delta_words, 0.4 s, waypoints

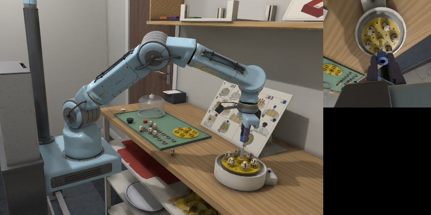R 300 348 835, 0 100 1, -4 1 -100, 22. Base. Camera 514, 1 30 96, 100 -4 0

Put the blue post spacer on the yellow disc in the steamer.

R down 16 cw 1 close 4 B500499500
